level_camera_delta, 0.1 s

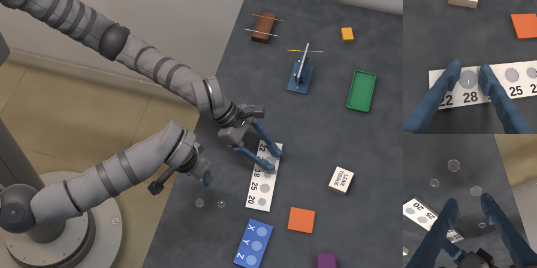R -74 1284 639, 16 97 21, -81 1 58, 35. L 107 1341 705, 63 70 -34, -48 0 -88, 27. Camera 2169, -5 86 50, 100 5 0

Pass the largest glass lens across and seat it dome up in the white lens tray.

R500500500500500500500 L499500501500500500515
